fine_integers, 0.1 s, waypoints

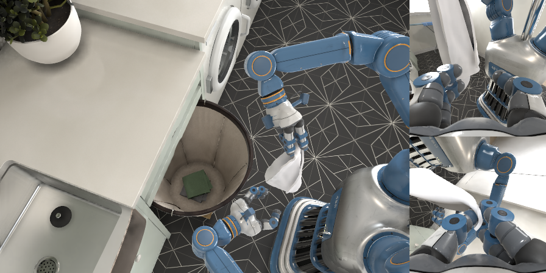R 404 -13 1123, -64 50 -58, -45 36 82, 0, tips 0 -7 117, 16 11 121, -21 4 118. L 412 107 929, -60 -78 -17, -79 61 0, 45, tips 0 35 116, 15 -33 118, -15 -33 117. Camera 467 377 1898, 19 -39 -90, -93 -36 -4
40358,-1255,112283,10847,-22311,-11549,0,0,-651,11651,1566,1051,12063,-2064,411,11753,41237,10665,92921,7907,-16084,6640,4532,0,3486,11585,1511,-3288,11755,-1536,-3323,11727

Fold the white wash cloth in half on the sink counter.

40368,-1310,112232,10701,-22432,-11613,0,0,1018,10386,1488,-776,11058,-1483,-771,11122,41179,10661,92973,7948,-16097,6659,4597,0,3509,11582,1517,-3293,11751,-1521,-3433,11736
